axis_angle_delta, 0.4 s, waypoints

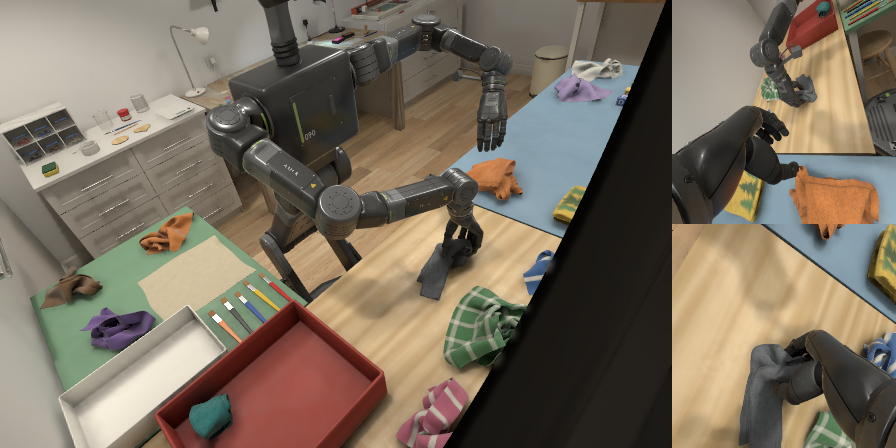R 412 101 827, -10 -48 -87, 19 85 -49, 27, tips 15 26 124, 21 67 125, 4 68 125, -12 68 122, -28 70 109. L 331 374 1002, 4 -7 -100, -47 88 -8, 44, tips 15 -17 124, 21 -76 126, 4 -77 125, -13 -77 122, -28 -79 109. Base. Camera 843 -561 1619, -63 44 -64, 68 72 -17

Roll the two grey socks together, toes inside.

right position: 0.1 0.6 0.0; rotation: 0.99 -0.14 0.00 5.2; gripper: 3.8; thumb: 0.0 -0.5 0.0; index: 0.0 0.5 0.0; middle: 0.0 0.6 0.0; ring: 0.0 0.6 0.0; little: 0.0 0.7 0.0
left gripper: 4.4; thumb: 0.0 0.0 0.0; index: 0.0 0.0 0.0; ring: 0.0 0.0 0.0; little: 0.0 0.0 0.0
base: 0.0 0.0 0.0
